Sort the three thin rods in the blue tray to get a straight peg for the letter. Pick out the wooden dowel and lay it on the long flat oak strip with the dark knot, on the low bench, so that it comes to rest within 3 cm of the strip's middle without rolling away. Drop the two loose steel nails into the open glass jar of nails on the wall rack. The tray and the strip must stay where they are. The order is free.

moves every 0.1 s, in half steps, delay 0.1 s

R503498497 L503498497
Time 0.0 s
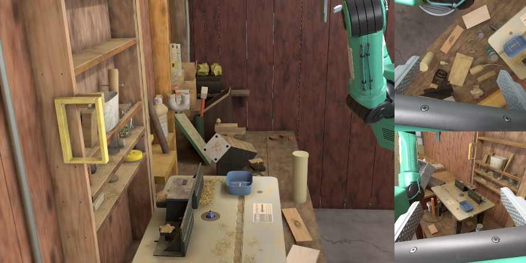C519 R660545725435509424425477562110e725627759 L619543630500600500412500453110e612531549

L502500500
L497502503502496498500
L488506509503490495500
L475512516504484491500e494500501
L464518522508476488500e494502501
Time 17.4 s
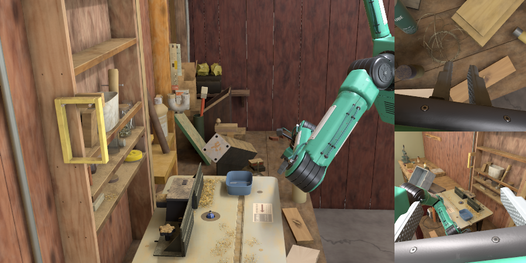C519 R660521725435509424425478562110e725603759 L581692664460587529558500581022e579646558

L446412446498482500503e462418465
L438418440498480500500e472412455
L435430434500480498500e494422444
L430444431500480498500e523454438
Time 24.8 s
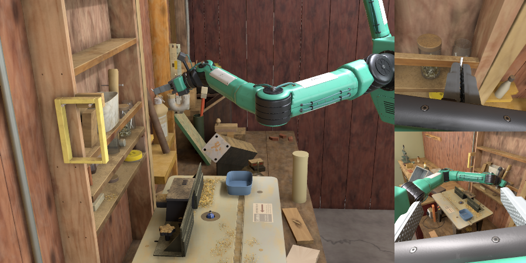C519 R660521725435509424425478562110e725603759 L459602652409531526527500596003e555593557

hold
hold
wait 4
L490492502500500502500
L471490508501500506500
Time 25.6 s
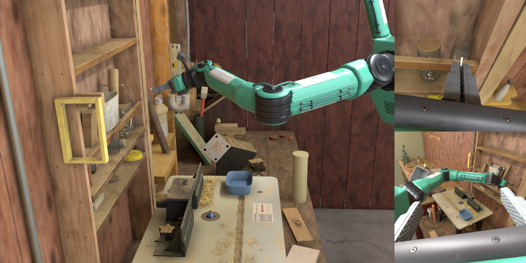C519 R660521725435509424425478562110e725603759 L458601652408531526527500596003e554593557

L449488519503500512500
L432488525503500516500
L420486529504500518500
L416486530506500517500e474420587
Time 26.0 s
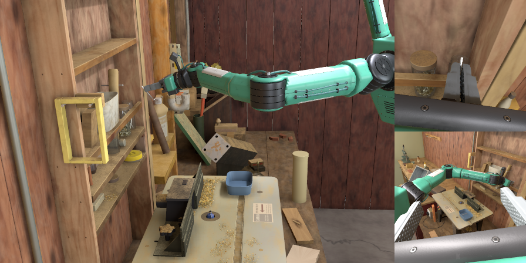C519 R660521725435509424425478562110e725603759 L448600656407524526527500596003e551582564

L422486529505500515500e475446593
L430488527505502515500e479464592
L451496519504502511500e485476575
L474506512502500508500
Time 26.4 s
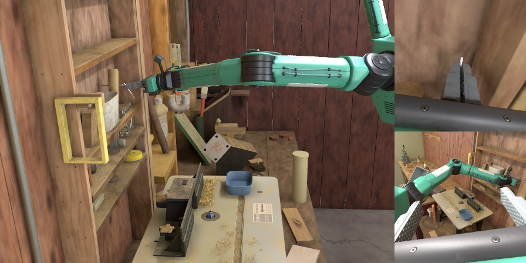C519 R660521725435509424425478562110e725603759 L430598662405512527527500596003e546570581

L492516502
L504520499e496502521
L509522496e497496517
L509518496e497494517
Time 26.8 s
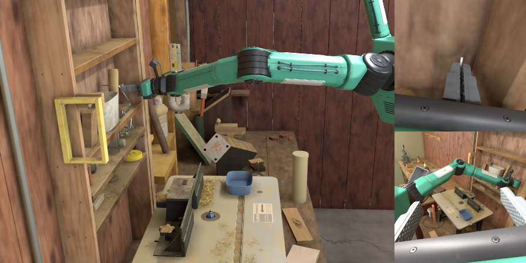C519 R660521725435509424425478562110e726603759 L426601663404509527527500596003e545569587

L505510497
hold
hold
L506496499
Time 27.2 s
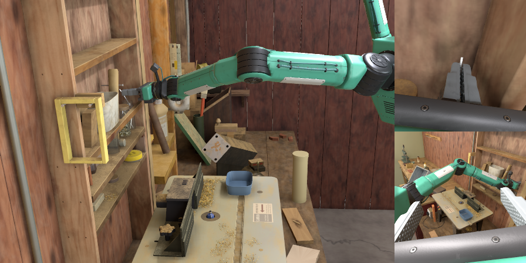C519 R660521725435509424425478562110e726603759 L427605663404509527527500596003e544568588

L506496499500500500510
hold
hold
hold
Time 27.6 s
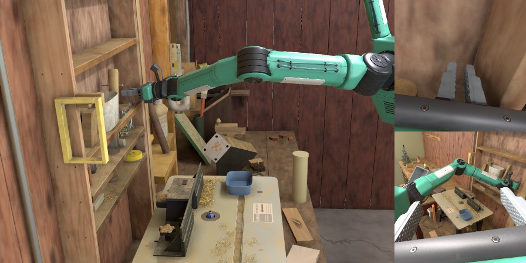C519 R660521725435509424425478562110e725603759 L427605663404509527527500596013e545568588

L505494497
L519494494500500498500
L536494486499500494500
L559494477497500488500
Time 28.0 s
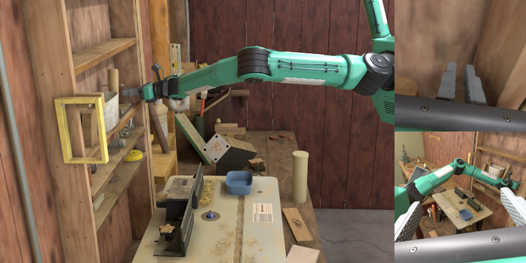C519 R659521725435509424425478562110e725603759 L430605662404511527527500596013e545568584

L578494471497500484500
L592500464493498479500
L603510457493498477503
L605524455493500475500e533644417
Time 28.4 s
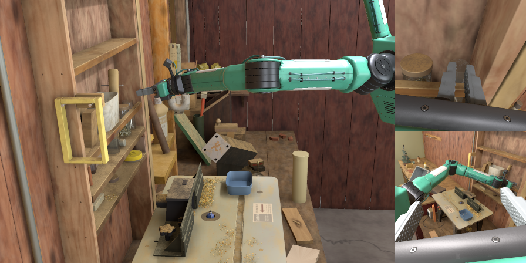C519 R660521725435509424425478562110e725603759 L448605656407525526527500596013e551580564

L600540450494500473504e538650441
L590552444494498473500e541618454
L586560443495496475500
L585564439493494475500
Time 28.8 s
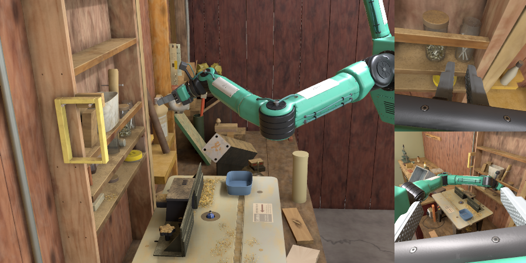C519 R660521725435509424425478562110e726603759 L465614647412541524526499597017e557603555

L583564437493494475504
L580566436494496473500
L581566438494496473500
L583566437494494473500
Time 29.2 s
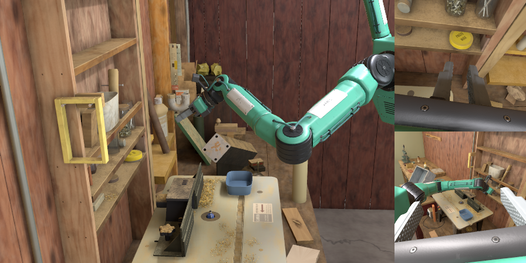C519 R660521725435509424425478562110e725603759 L484629633422559519523498597021e571622545

L583566437493494475504
L583566437493494475500
L582566435494494473500
L582564435494494473500
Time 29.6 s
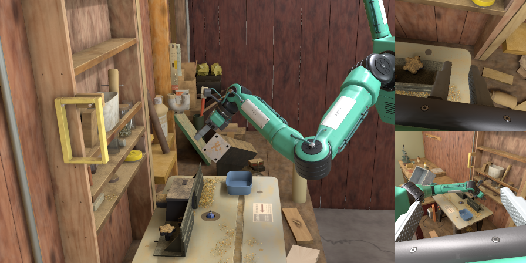C519 R660521725435509424425478562110e725603759 L499641623432572514520499598025e580628540

L583564437494496473504
L583564439495496475500
L581562440495496475500
L574554445493496477500
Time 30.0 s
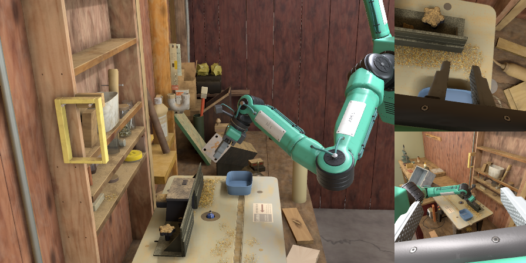C519 R660521725435509424425478562110e725603759 L516655610446584510516499599029e594634532

L562544454494496481500
L546532466497496486500
L532522479498498490503
L516508490
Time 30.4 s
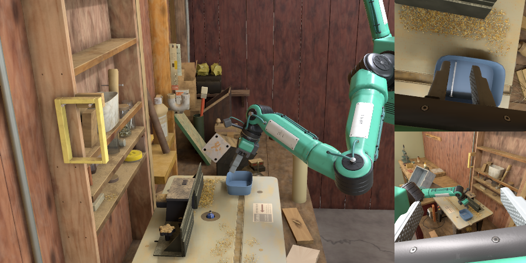C519 R660521725435509424425478562110e725603759 L527663602456590506514500599029e605635527

hold
L502498498
hold
hold
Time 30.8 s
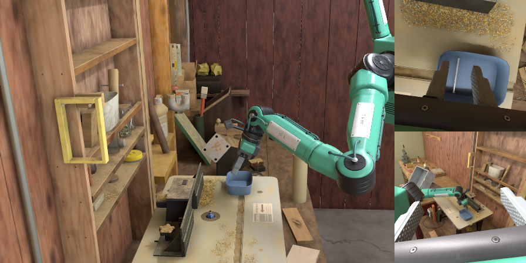C519 R660521725435509424425478562110e725603759 L528664601458590506514500599032e606635526

hold
L504510499500500500483
L504526499500498500500
L502544498
L502554498
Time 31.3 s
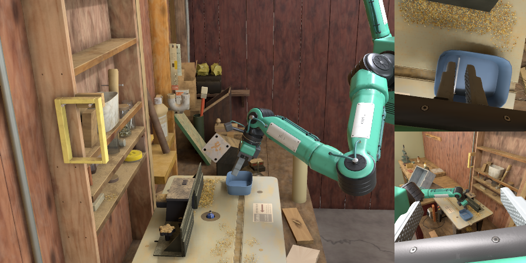C519 R660521725435509424425478562110e725603759 L528667601458591505513500599015e607636526

L502554498
L504544499
L504530499
L502518500
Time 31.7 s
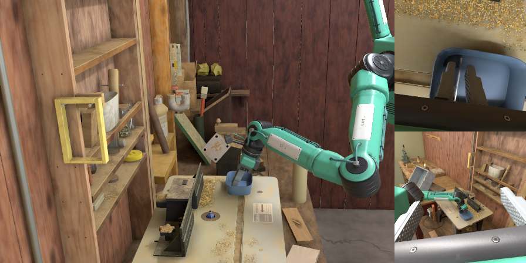C519 R660521725435509424425478562110e725603759 L528678601458591505513500599015e609638527

L502508500
hold
hold
hold
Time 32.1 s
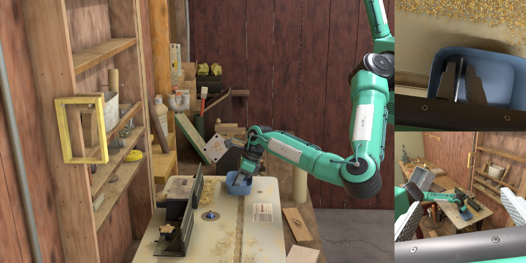C519 R660521725435509424425478562110e725603759 L528681601458590505513500599015e610638527

L504498499500500500485
Le501506506
hold
hold
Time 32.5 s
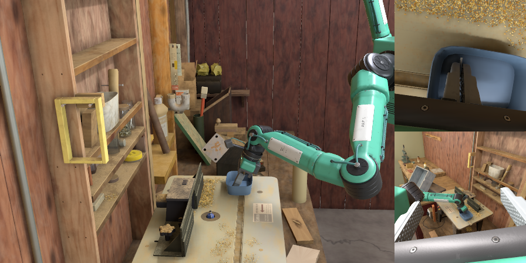C519 R660521725435509424425478562110e725603759 L528681601458591505513500599003e610639527

L502488498
L502472498
L502454500
L504436499
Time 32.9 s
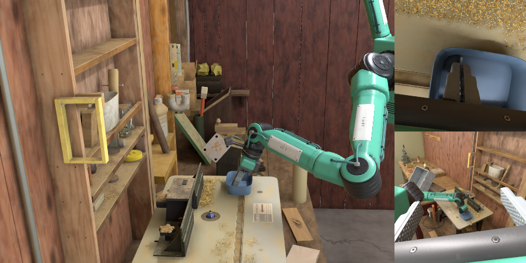C519 R660521725435509424425478562110e725603759 L528678601458591505513500599003e610638527

L504434501
L504448499
L502468500
hold
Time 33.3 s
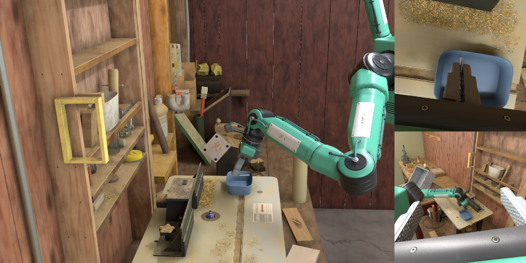C519 R660521725435509424425478562110e725603759 L528666601458591505513500599003e606635526

L502494500
hold
hold
L493490506501500504500
L481478514502500508500
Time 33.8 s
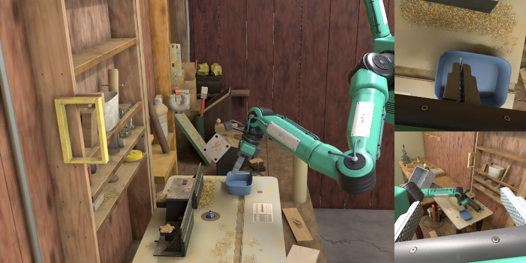C519 R660521725435509424425478562110e725603759 L527665601457590505513500599003e606634526

L465464526503502512500e463502518
L451452537503504516500
L438442546505504522500
L431434550505504525500
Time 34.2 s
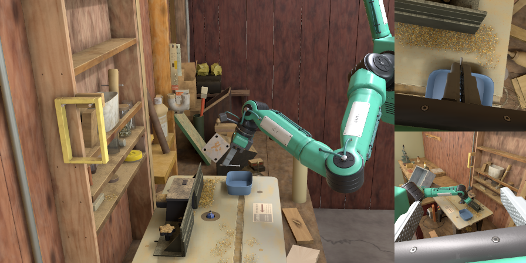C519 R660521725435509424425478562110e725603759 L519658607450586508515500599003e599634529

L429430552505504525500
L429430552505504525500
L429430552505504525500
L427428552505504525500
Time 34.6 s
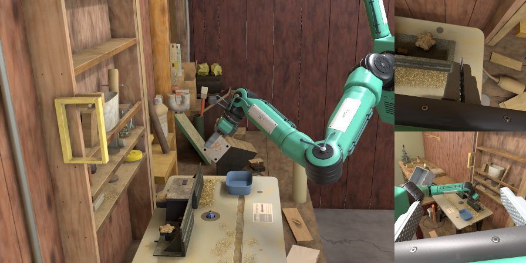C519 R660521725435509424425478562110e725603759 L503644618436575512518499598003e586630535

L428428554507506525500
L430430554507506525500
L429428552505504525500
L431428552505504525500
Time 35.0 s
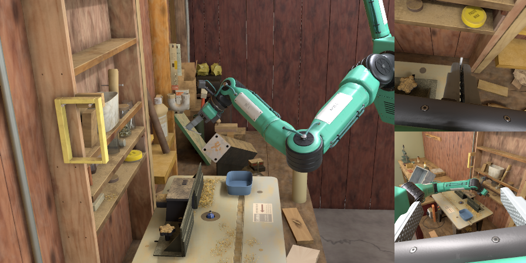C519 R660521725435509424425478562110e725603759 L487630630424563518521498598003e574623542

L431426552505504525500
L431428552505504525500
L431428552505504525500
L433430551505506525500
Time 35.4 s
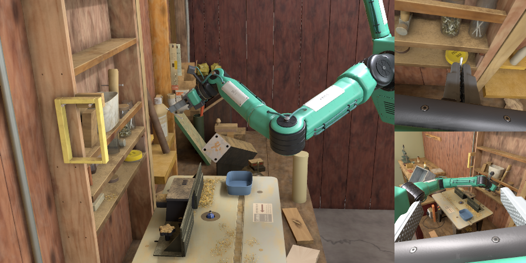C519 R660521725435509424425478562110e725603759 L472615641415547521524499597003e564613549

L442436543505504523500
L452446535504504520500
L469462525503502514500
L481474516502502510500
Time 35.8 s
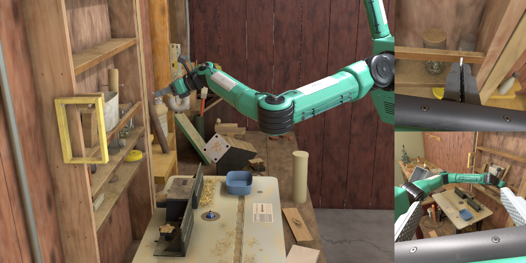C519 R660521725435509424425478562110e725603759 L459604650409534525527500596003e556600556

L491484508
hold
L503498497
hold
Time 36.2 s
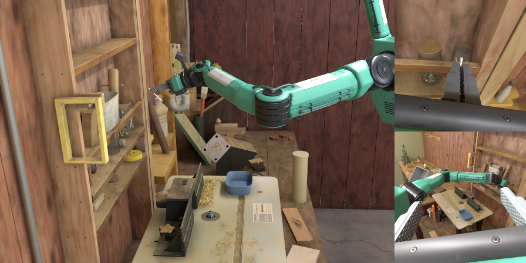C519 R660521725435509424425478562110e725603759 L457601652408531526528500596003e554595558

hold
hold
L491494504502500502500
L472492510503500505500
L449488519503500512500
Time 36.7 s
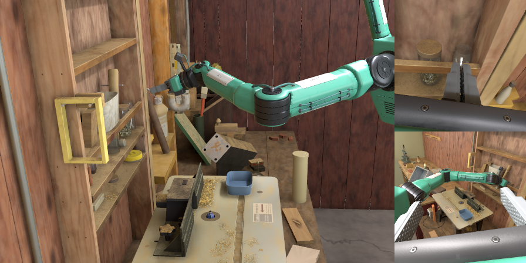C519 R660521725435509424425478562110e725603759 L455601652408530526528500596003e554594558

L434486524503500516500
L424482528506500517500
L423484533506500517500
L428484534505500515500
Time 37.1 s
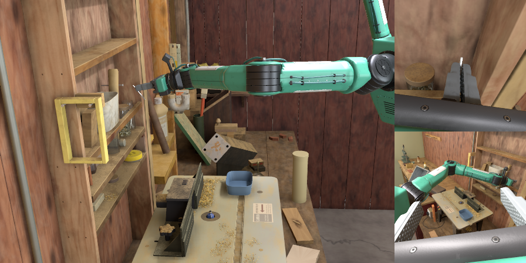C519 R659521725435509424425478562110e725603759 L440599657406519527527500596003e549575568

L437488530505500515500
L456498522503500512500
L476510511502502508500
L494516501
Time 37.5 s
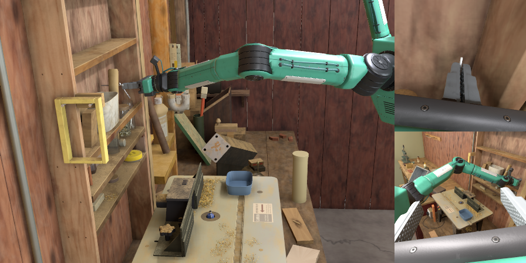C519 R659521725435509424425478562110e726603759 L427599663404509527527501596003e545566585

L505520497
L510518498
L510518498
L506510499
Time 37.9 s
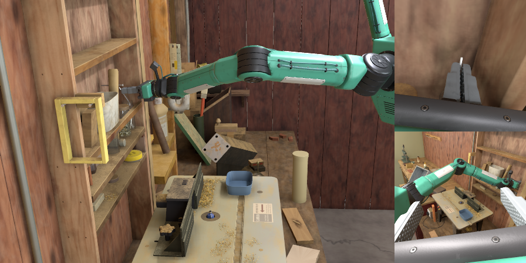C519 R660521725435509424425478562110e726603759 L427604663404508528528500596003e545568588

hold
hold
L505496497
L505496497500500500510
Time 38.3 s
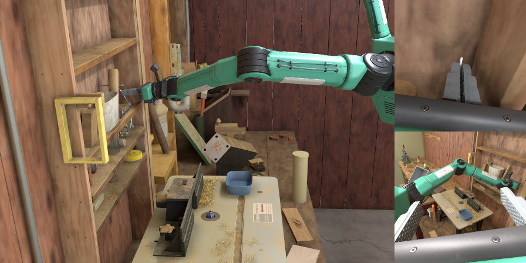C519 R660521725435509424425478562110e725603759 L427605663404509528528500596003e545568588

hold
hold
hold
L508496498
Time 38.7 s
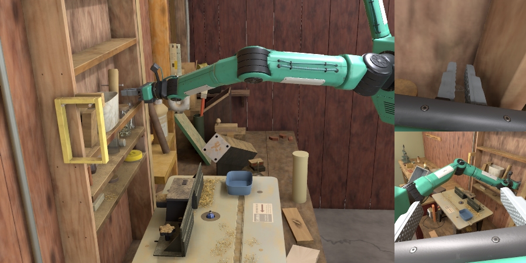C519 R660521725435509424425478562110e725603759 L427605663404509528528500596013e545568588

L519496494500500498500
L534494487499498496500
L557492478498498492500
L576492472497500488500
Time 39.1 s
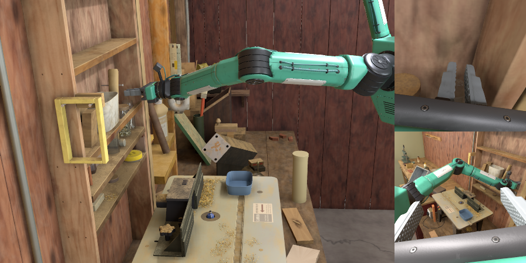C519 R659521725435509424425478562110e725603759 L433605661404512527527500596013e546569580

L595492465497500486500
L605492465495500487521
L606492469495500485500
L600492472495500485540e533626444
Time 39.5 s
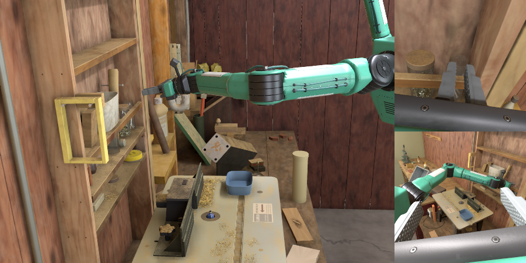C519 R660521724435509424425478562110e725603759 L451604656406521527527500596023e551581564

L587490475496502489500
L571490479496500491508
L550490485498500492500
L532492489
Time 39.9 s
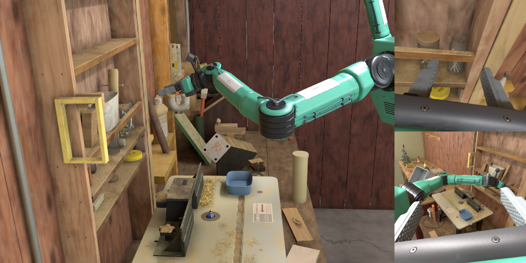C519 R660521725435509424425478562110e725603759 L468602652408530526528500596061e558604555

L517496492500500498500
hold
L503496497
hold
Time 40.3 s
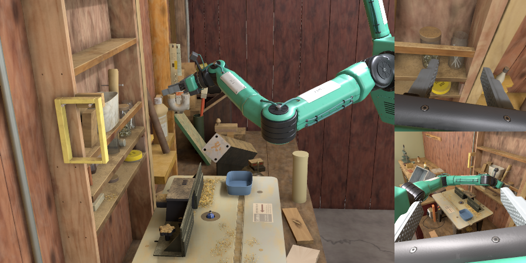C519 R659521725435509424425478562110e725603759 L470602651409531526528500596061e558606554

hold
hold
hold
hold
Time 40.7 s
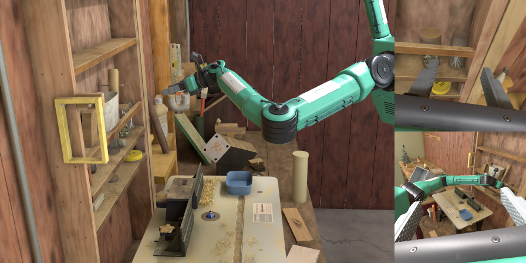C519 R660521725435509424425478562110e725603759 L470602651409531526528500596061e558606554

hold
hold
hold
hold
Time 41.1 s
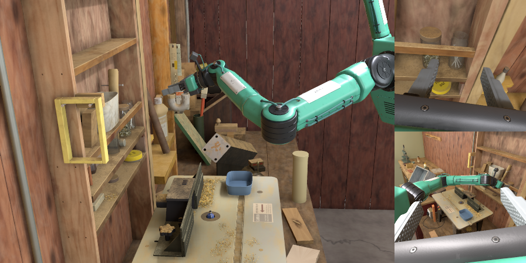C519 R660521725435509424425478562110e725603759 L470602651409531526528500596061e558606554

done
